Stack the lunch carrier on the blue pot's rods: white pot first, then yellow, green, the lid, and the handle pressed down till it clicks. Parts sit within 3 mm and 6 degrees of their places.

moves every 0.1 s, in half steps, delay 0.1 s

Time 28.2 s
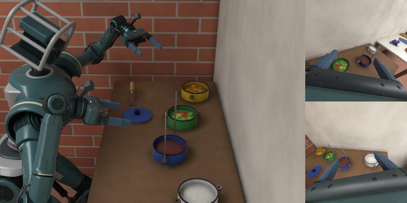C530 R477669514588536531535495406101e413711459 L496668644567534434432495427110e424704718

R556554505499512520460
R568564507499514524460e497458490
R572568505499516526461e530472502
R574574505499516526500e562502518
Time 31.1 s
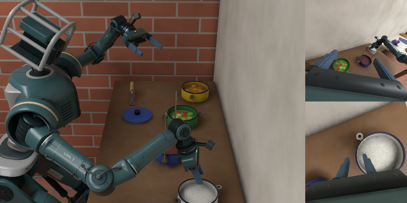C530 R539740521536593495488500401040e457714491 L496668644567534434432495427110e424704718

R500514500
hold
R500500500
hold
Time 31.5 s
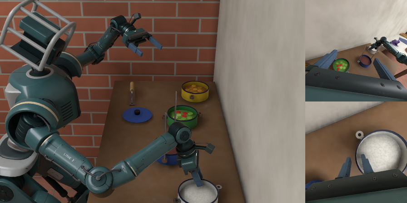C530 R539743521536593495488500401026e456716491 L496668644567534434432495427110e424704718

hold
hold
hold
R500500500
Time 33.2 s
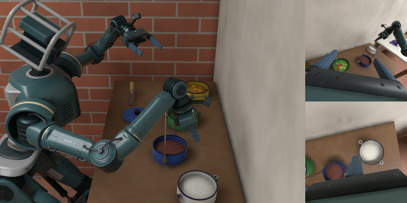C530 R534698530537593502505500400000e462687492 L496668644567534434432495427110e424704718

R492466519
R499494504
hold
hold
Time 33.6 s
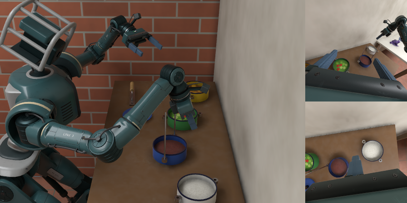C530 R533694532537593503508500400000e461682493 L496668644567534434432495427110e424704718

R500514498500500500540
R502534496
R507564491500502500500
R508590487500504500500
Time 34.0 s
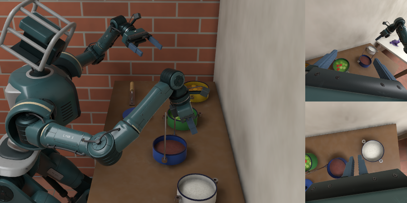C530 R533698532537593503508500400017e461684492 L496668644567534434432495427110e424704718

R510608485
R510610485500502500500
R510608487500504500500
R508600487
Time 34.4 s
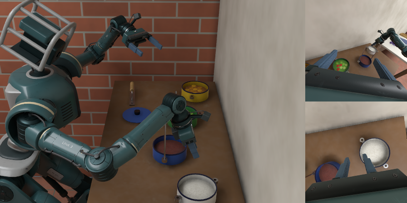C530 R535723529537593502505500400040e458698487 L496668644567534434432495427110e424704718

R505576491
R503546492
R502522498
R502508498500502500500
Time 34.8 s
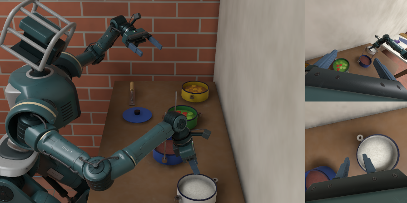C530 R536734527537593502505500400040e456702485 L496668644567534434432495427110e424704718

hold
R500502500
hold
hold
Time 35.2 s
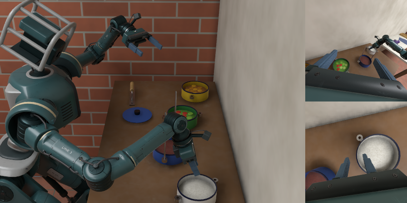C530 R536735527537593501504500400040e456703485 L496668644567534434432495427110e424704718

hold
R500506500
R498514500500500498500
R498528498
R500534498498500500460
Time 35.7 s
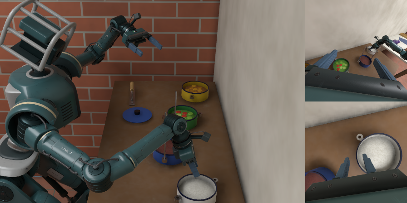C530 R536738527538593501504500400040e455704485 L496668644567534434432495427110e424704718

R500530500
R500520500
R500510500
R500504500
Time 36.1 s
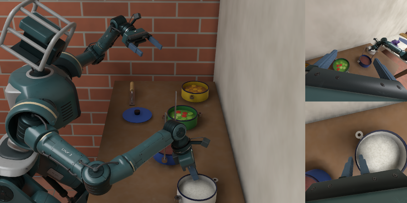C530 R536743527537593501504499400014e455706485 L496668644567534434432495427110e424704718

hold
hold
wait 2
R500488500500498500500
R500470500
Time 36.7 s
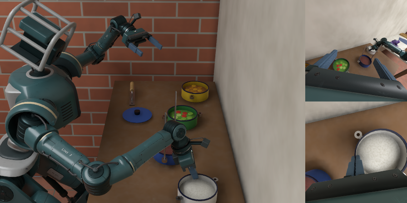C530 R536743527537593501504499400002e455706485 L496668644567534434432495427110e424704718

R500438502500496498500
R498412504
R493398509498494500500
R492394513498492500500
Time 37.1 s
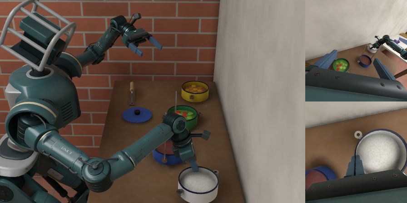C530 R536729527538593502506500400002e456699485 L496668644567534434432495427110e424704718

R490394519500488500500
R487394523500488500500
R482394528498488500500
R482398534498488498500
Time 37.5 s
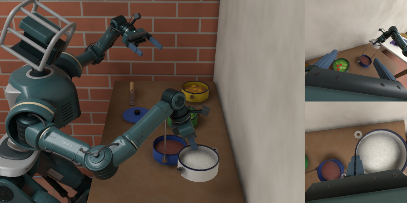C530 R533707531537593505514500401002e460689489 L496668644567534434432495427110e424704718

R479402540498486498500e507440523
R476402543498484500500e499422522
R472406549498482500500e499418526
R469410555498480500500e493422527
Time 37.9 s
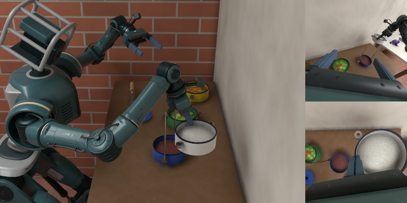C530 R530690539537593508522500403002e461678493 L496668644567534434432495427110e424704718

R463422566500478500500e490428529
R458432575500474498500e492438531
R453452583498472498500e498458532
R449472588498470500500e498464532
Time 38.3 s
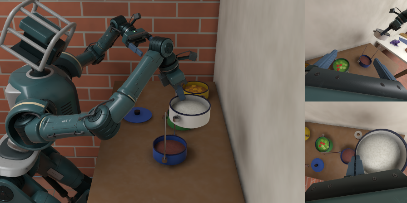C530 R521672554535593515540500408002e460662501 L496668644567534434432495427110e424704718

R446492594498468500500e500476528
R448508594500468500500e505490527
R451522588500470500500e513504528
R456528575500476500500
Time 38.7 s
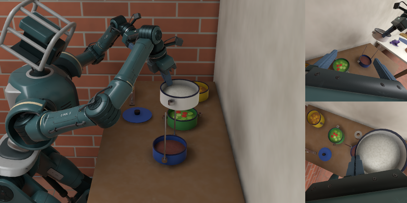C530 R512670572531593521557500418002e460658506 L496668644567534434432495427110e424704718

R469522553500482500500
R482514532500488500500
R492506515
hold
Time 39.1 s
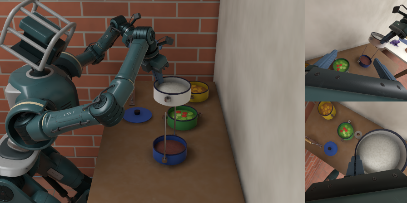C530 R505675584527593526568500427002e462660510 L496668644567534434432495427110e424704718

R498498502498500498500
hold
hold
hold
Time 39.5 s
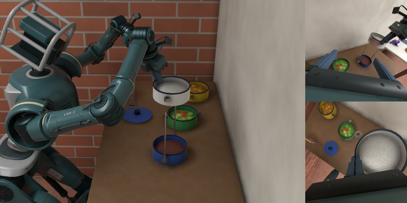C530 R505676585527593526569500427002e463660510 L496668644567534434432495427110e424704718

hold
R502512500498502498500
R502528500498506498500
R502546498498508498500
R502554498498506498500
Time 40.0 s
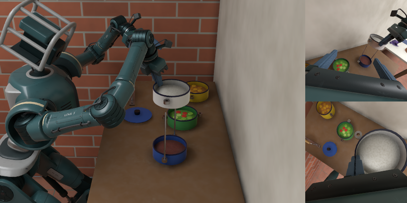C530 R505681585529593524566499425002e463663509 L496668644567534434432495427110e424704718

R502550498
R500536500498502500500
R500532500
R500540500
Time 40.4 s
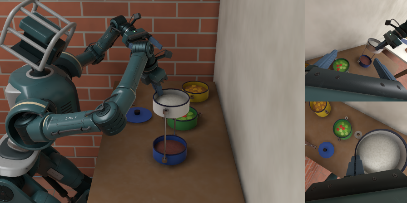C530 R505689585529593523565498424002e464666507 L496668644567534434432495427110e424704718

R502562498
R502580498
R500590498
R500592500
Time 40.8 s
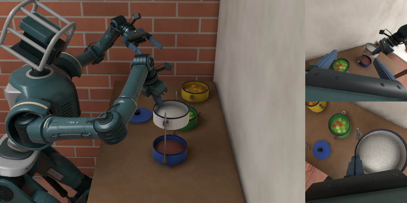C530 R505704585529593523565498424002e465673504 L496668644567534434432495427110e424704718

R502594500
R502588500
R500574498
R500552498500502498500
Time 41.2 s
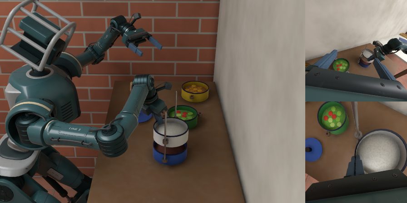C530 R505725585529593523566498424002e466685501 L496668644567534434432495427110e424704718

R500534500
R500520500
R500508500498500500500
hold
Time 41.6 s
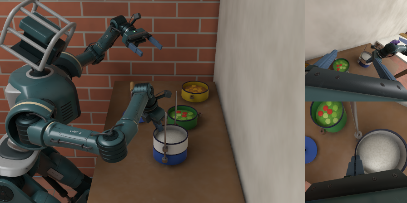C530 R505730585529593523565498424002e466687501 L496668644567534434432495427110e424704718

R500500500
hold
R500502500500500500516
hold
hold
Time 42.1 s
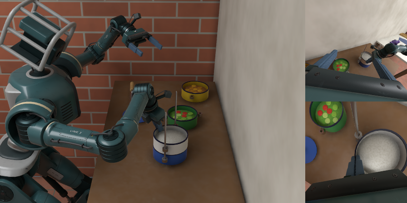C530 R505730585529593523565499424006e466688501 L496668644567534434432495427110e424704718

hold
hold
hold
R500474500 L507508509502496502460
R496448503 L516520520503492506460
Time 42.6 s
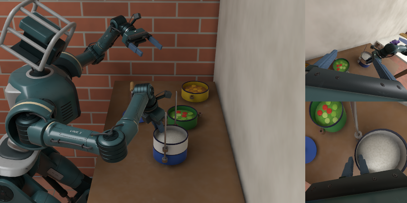C530 R505731585529593523565498424018e466688501 L496668644567534434432495427110e424704718

R480432518 L529536538504486515460
R458432529500502500500 L544552552506478519460
R432454512500504500500e494462499 L551562563505474521460
R416478479500506500500 L554566567507472523460
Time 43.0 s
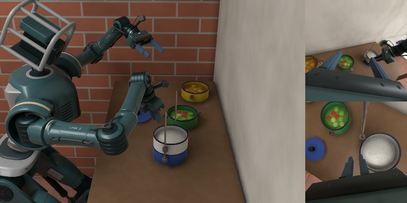C530 R501718588530593523565499424018e466681503 L502675651570542442440491421081e422703719

R423498436500506500500 L554566567509472525500
R441506410500506500500 L554564567509472525500
R453510391 L556566568507472525500
R461510390500504502500 L554566567507472523500
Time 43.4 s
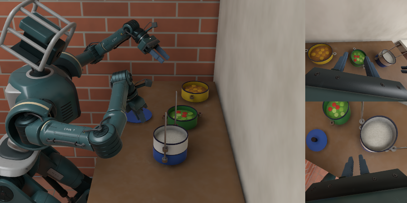C530 R484716575531592522561499421018e457680486 L515690667571559461461486409041e425704718

R466512389500504502500 L552566567509472523500
R466514387500504502500 L552564569509470523500
R468514383500504502500 L552564569509470525500
R468512387500504502500 L550564567509472525500
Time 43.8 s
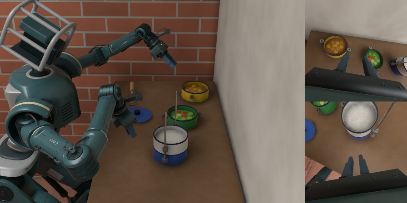C530 R477718552531592522559499419018e437685467 L526704682566572479483486402041e433706714

R469512391 L550564567509472523500
R471512398500504502500 L552564569509472523500
R479508425 L550562567509472523500
R488504452 L550562567509472523500
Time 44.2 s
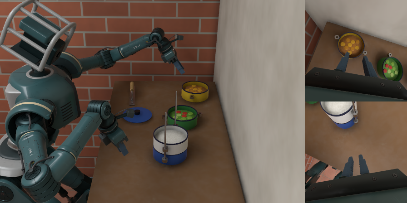C530 R470720530531593522557500418018e413689456 L536718696554584495505491401041e443707707

R495502477 L548558565509472521500
L543550558508474519500
L531536542506482515500
L521522527505490509500
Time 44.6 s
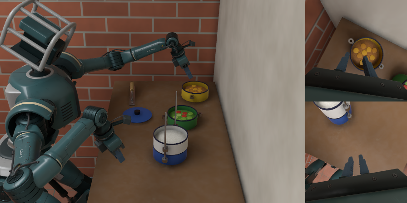C530 R469720526531593521557500418018e409689455 L545730709539592508524498403041e454704698

L511508511502494502500
L505504505
hold
L502500500502500500500
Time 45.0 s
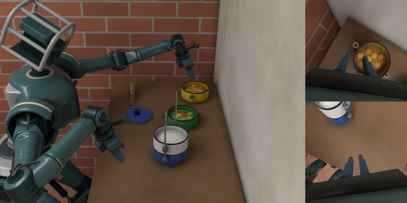C530 R469720526531593521557500418018e409689455 L547733711536593510528499404041e456703696

L500500500
hold
hold
hold
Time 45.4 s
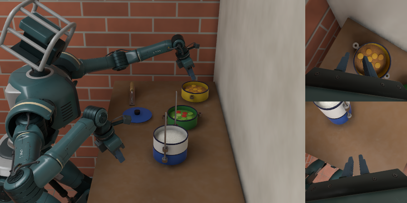C530 R469720526531593521557500418018e409689455 L547733711536593511528500404041e456703696

L498510502
L496522503498500500500
L496534503
L498538502498502500460
L500532500
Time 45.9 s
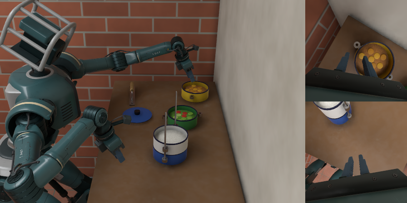C530 R469720526531593521557500418018e409689455 L547737712536593510528500404041e455705697

L498524500500500500500
L500512500
hold
L500500500
